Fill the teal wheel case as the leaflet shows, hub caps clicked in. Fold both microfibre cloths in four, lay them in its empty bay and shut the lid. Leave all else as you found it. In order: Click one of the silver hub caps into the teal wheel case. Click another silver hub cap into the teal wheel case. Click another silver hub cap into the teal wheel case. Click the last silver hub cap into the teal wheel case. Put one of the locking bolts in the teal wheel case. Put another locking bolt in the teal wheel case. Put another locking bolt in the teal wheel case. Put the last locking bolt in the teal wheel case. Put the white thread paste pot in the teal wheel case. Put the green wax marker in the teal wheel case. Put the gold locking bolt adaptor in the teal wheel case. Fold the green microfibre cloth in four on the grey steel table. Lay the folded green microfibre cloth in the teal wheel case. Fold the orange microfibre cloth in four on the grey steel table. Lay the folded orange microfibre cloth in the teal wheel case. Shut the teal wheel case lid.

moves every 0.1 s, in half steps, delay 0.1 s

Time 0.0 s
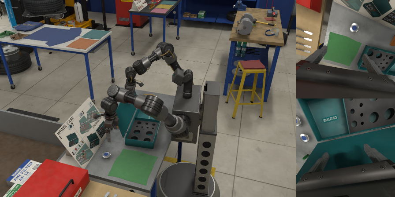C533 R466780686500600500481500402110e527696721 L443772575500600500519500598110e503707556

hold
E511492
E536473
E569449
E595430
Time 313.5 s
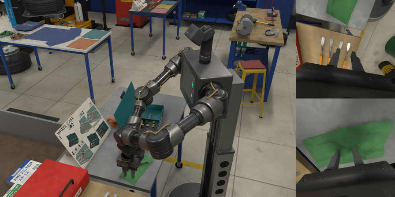C533 R479827562500600500551500586036e490728614 L471789509500600499595500468034e510696470

R500502500
R500506500
R502508501
R502506501
R500506500
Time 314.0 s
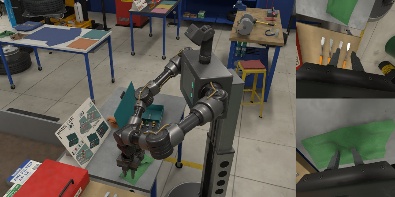C533 R479828562500600500551500586036e491729614 L471789509500600499595500468034e510696470

R500506500
R500508500
R499508502500502500497
R500500500500500500500
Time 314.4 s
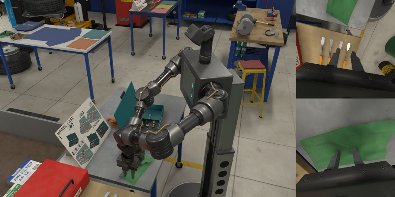C533 R479829562500600500551500586036e492729613 L471789509500600499595500468034e510696470

R500500500500500500490
R500500500500500500504
hold
hold
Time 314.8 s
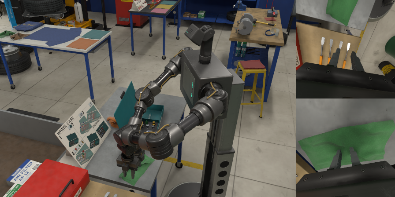C533 R479829562500600500551499586027e492729613 L471789509500600499595500468034e510696470

hold
R499500502500500500497
hold
R498502501
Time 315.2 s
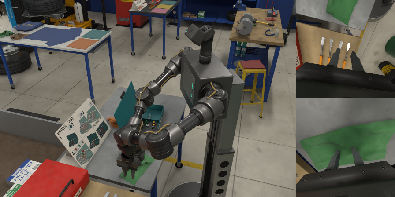C533 R479829562500600500551499586034e492729613 L471789509500600499595500468034e510696470

R498504499
R500504500
R500506500498500499496
hold
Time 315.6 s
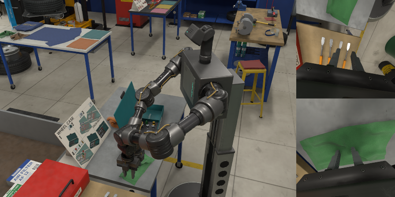C533 R479829562500600500551499586030e492729613 L471789509500600499595500468034e510696470

R500504500500500500494
hold
R500504500499500502497
hold
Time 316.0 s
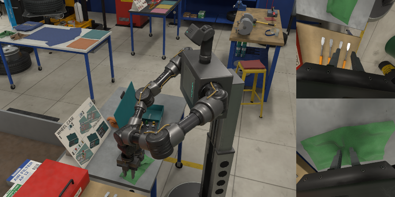C533 R479829562500600500551499586022e492729613 L471789509500600499595500468034e510696470

R500506500500500500496
hold
R500504500498500499494
hold
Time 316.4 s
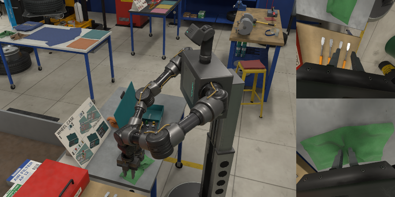C533 R479829562500600501551499586013e492729613 L471789509500600499595500468034e510696470

R498504501500500500497
hold
R500506500500500500497
hold
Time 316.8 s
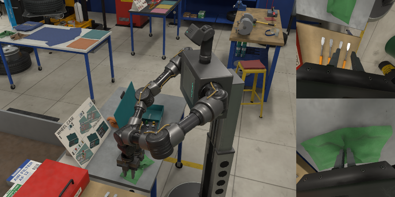C533 R479829562500600500551500586004e492729613 L471789509500600499595500468034e510696470

R500504500500500500495
hold
hold
hold
hold
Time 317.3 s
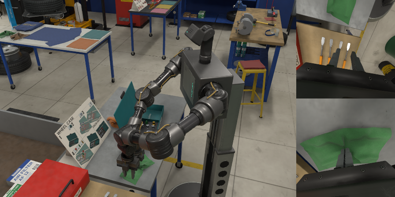C533 R479829562500600500551499586002e492729613 L471789509500600499595500468034e510696470

R499506502
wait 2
R500492500
R499480502
R500462500
R502450501
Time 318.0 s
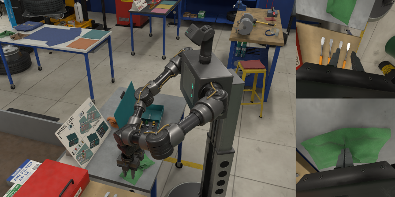C533 R478827562500600500551500586002e490729614 L471789509500600499595500468034e510696470

R500444500
R501446502500500500500
R500446500
R500446500e479464509
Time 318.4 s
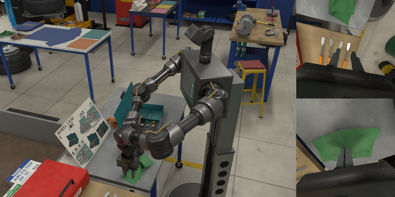C533 R479816562500600500551500586002e485723617 L471789509500600499595500468034e510696470

R500444500500500500500e477450502
R502446501e479450503
R502448501e481450501
R502454501e484448498
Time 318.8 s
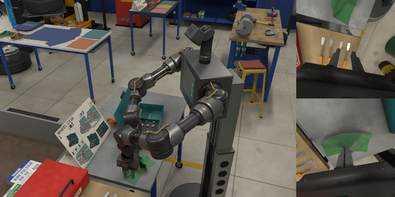C533 R479806562499600500551501586002e481715619 L471789509500600499595500468034e510696470

R500462500e488456497
R500474500e494472500
R500486500e497486503
Re499496502
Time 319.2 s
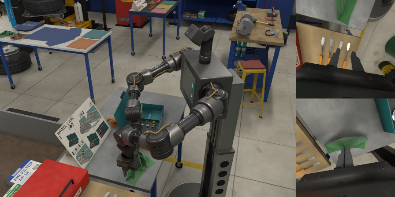C533 R479797562500600500551500586002e478706618 L471789509500600499595500468034e510696470

hold
hold
hold
hold
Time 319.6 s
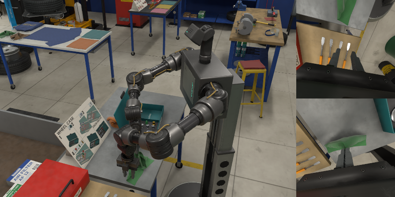C533 R479796562500600500552500586002e478706618 L471789509500600499595500468034e510696470

hold
hold
hold
hold
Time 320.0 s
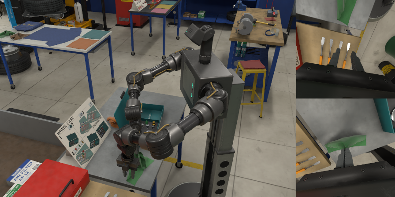C533 R479796562500600500551500586002e478706618 L471789509500600499595500468034e510696470

hold
hold
hold
hold
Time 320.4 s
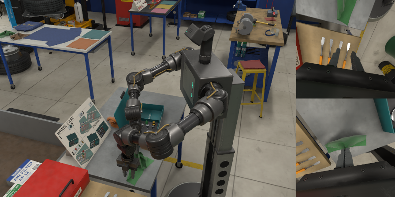C533 R479796562500600500551500586002e478706618 L471789509500600499595500468034e510696470

hold
hold
hold
hold
hold
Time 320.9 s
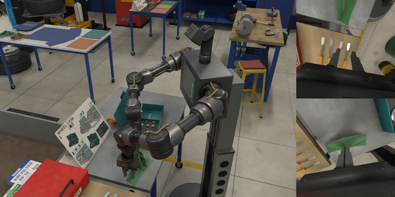C533 R479796562500600500551500586002e478706618 L471789509500600499595500468034e510696470

hold
hold
R492510506
R485520510
R474532518
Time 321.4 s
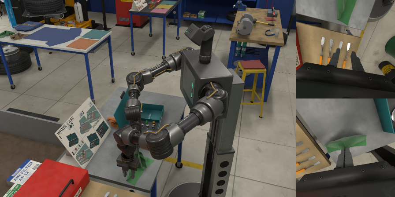C533 R478797563500600500551500586002e478706619 L471789509500600499595500468034e510696470

R468538520
R463542523
R465540522
R465542522
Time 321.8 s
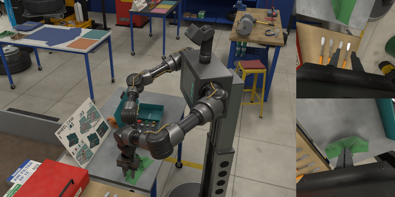C533 R472804566500600500552500586002e478710621 L471789509500600499595500468034e510696470

R466540520
R468540520
R470536519
R475528516
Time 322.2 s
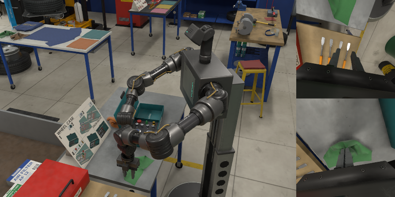C533 R465813571500600500551500586002e479715622 L471789509500600499595500468034e510696470

R482520512500500500513
hold
R498502501
hold
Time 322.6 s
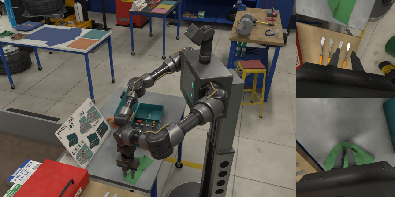C533 R461818573500600500551500586015e480717622 L471789509500600499595500468034e510696470

R500500500500500500515
R500496500
R500492500
hold
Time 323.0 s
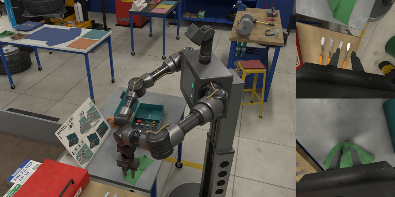C533 R461817573500600500551500586030e480717622 L471789509500600499595500468034e510696470

hold
hold
R507488504500492500500 L501500502
R517474507500482500500 L500502506500502500496
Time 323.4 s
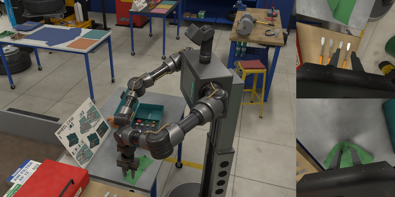C533 R461817573500600500551500586030e480717622 L471789509500600499595500468034e510696470

R526462511499474502500 L501506513500504500500
R534458511500468500500 L500510516500506500500
R536464512500464500500 L501514521500506500500
R537476510500462500500e486472513 L500516523502506501500
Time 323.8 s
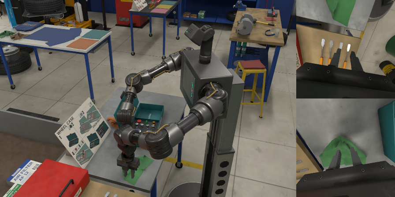C533 R466810575499600500536500593030e475711627 L471791511500600499594500465030e509697472

R535488507500462500500 L501514519502506501500
R532492504501464498500 L500512515500506500500
R532498502501464498500 L500512516500506500500
R532498502500462500500 L501514519500506500500
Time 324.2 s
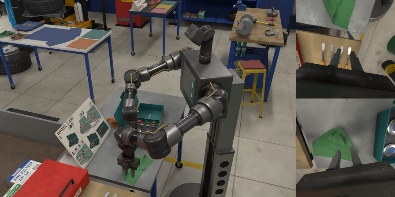C533 R473806576499600500510500600030e473707630 L471794515500600500592500461030e508699474

R534500503500462500500 L501514519500506500500
R534500505500464500500 L501514519500506500500
R536502505500464500500 L501514521
R536502503500464500500 L500516523500504500500
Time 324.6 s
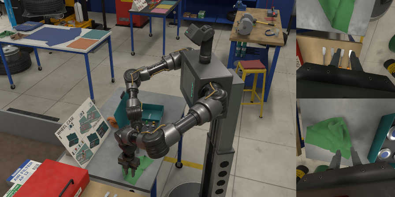C533 R480806577500600500483500599030e473706629 L471797519500600500590500457030e506701477

R536502503500462500500 L501518521500506500500
R534502503501462498500 L501518519500506500500
R532502502501464498500 L501516519500506500500
R531504502500464500500 L501516519499506502500
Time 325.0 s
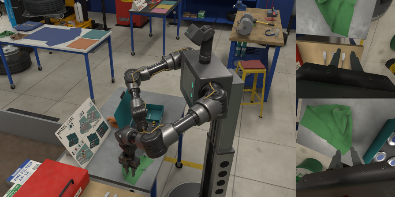C533 R487807578500600500457500590030e474705628 L471800523500600500589500454030e504704480

R528506503500464500500 L502516517499506502500
R526508503500462500500 L502520517500506500500
R529516501500462500500 L502532523
R531528502500464500500e510528492 L503544528500502500500
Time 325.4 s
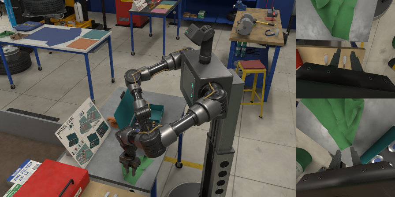C533 R493808578500600500435500576030e474705626 L472804527500600500587500450030e503707483

R525538500500466500500e514542493 L503552528
R515540500500470500500e513542499 L502552523
R509534498500476500500e513538499 L504544518
R506526500500482500500e510530503 L503532511
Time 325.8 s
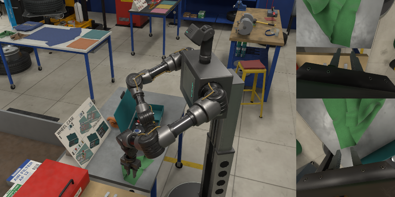C533 R498815578500600500418500558030e477712624 L472814532500600500586500450030e501714489

Re503514503 L503516505
R502504501
hold
hold
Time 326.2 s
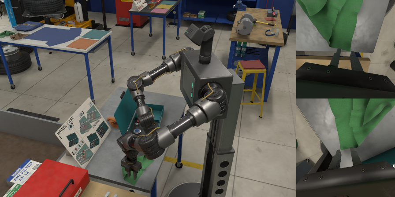C533 R499818578500600500414500551030e478716625 L472818533500600500586500449030e502717491

hold
R500508500500498500500 L500508500
R500520500 L500520500
R502532501e511534505 L500532500
R501536502e514544510 L500538500
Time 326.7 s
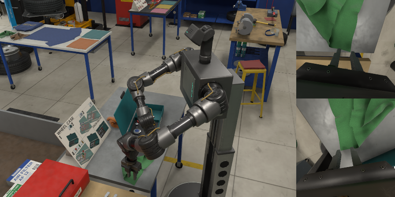C533 R499820578500600500414500550030e478717625 L472820533500600500586500450030e502718491

R501532502e512536509 L499532502
R499522502 L499520502
L500510500
hold
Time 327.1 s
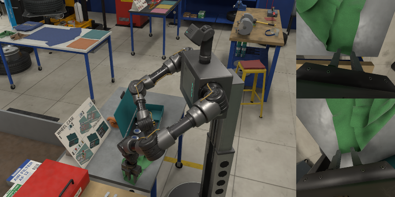C533 R499826578500600500414500550030e481724626 L472826534500600500586500449030e502722494

R500500500
hold
hold
R502502501
R502504501 L500504500
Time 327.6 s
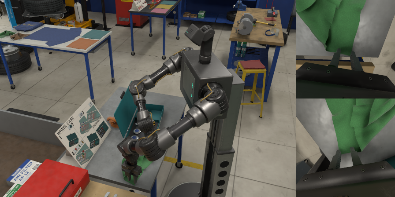C533 R499827578500600500414500550030e481724626 L472827533500600500586500450030e502722494

R500506500 L500506500
R500506500 L502508501
R500506500 L502506501
R502508501 L500508500
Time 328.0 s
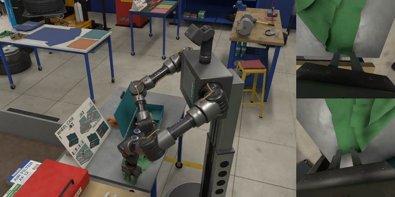C533 R499828578500600500414500550030e481725626 L472828533500600500586500450030e503723494

R502508501 L500508500
R500508500 L502508501
R500500500 L500500500
hold
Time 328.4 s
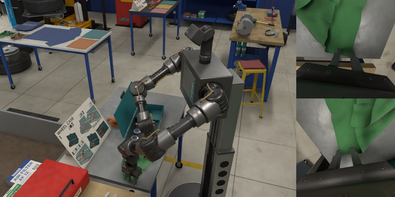C533 R499829578500600500414500550030e482725626 L472829533500600500586500450030e503723494

hold
hold
hold
L502500501
hold
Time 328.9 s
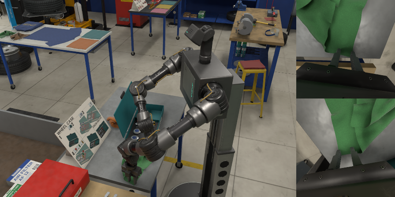C533 R499829578500600500414500550030e482725626 L472829533500600500586500450030e503723494

R500502500 L500502500
R500504500 L500504500
L500506500
R500504500500500500495 L500506500500500500495
hold
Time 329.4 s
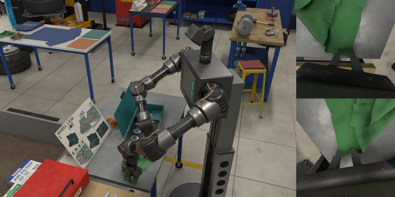C533 R499829578500600500414500550030e482725626 L472829533500600500586500450030e503723494

R501506498
hold
L500504500500500500497
R500504500
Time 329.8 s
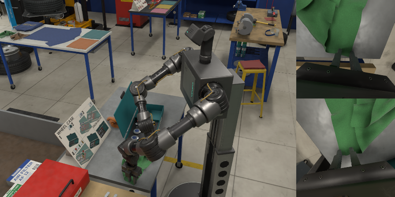C533 R499829578500600500414500550025e482725626 L472829533500600500586500450023e503723494

R500504500500500500495 L500506500500500500497
hold
hold
R498504499
R498506499500500500495 L500506500501502498495
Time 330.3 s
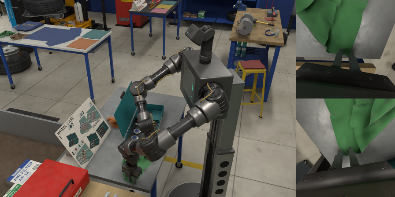C533 R499829578500600500414500550020e482725626 L472829533499600500586500450020e503724494

hold
R500504500 L501504498500500500500
hold
R500504500501500498495 L500506500500500500495
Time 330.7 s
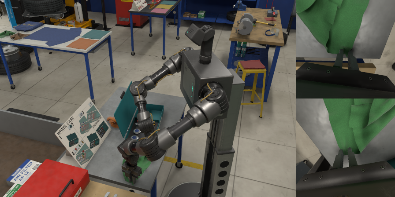C533 R499829578499600500414500550015e482725626 L472829533500600500586500449015e503723494

hold
R500506500500500500500 L501506498
hold
R500504500
hold
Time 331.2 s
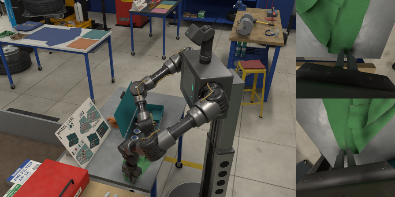C533 R499829578500600500414500550010e482725626 L472829533500600500586500449011e503723494

hold
hold
R498506499
hold
hold
R500504500 L500506500500500500497
L500506500500500500509
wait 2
R498506499 L501506498
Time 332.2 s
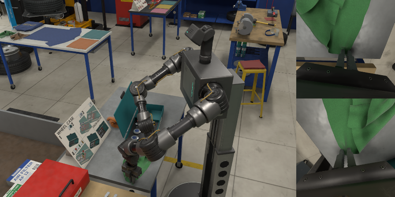C533 R499829578500600500414500550010e482725626 L472829533499600500586501449010e503723494

hold
hold
R500504500
hold
hold
hold
R498506499
hold
hold
R500504500
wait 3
R498506499
hold
hold
R500504500
hold
hold
R498506499
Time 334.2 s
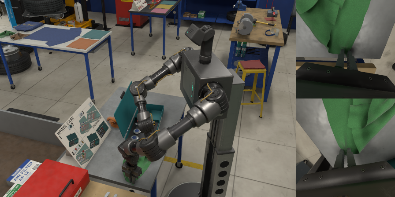C533 R499829578500600500414500550010e482725626 L472829533499600500586501449010e503723494

hold
hold
R500504500
hold
L501508498
R498506499
L501506498
hold
R500504500
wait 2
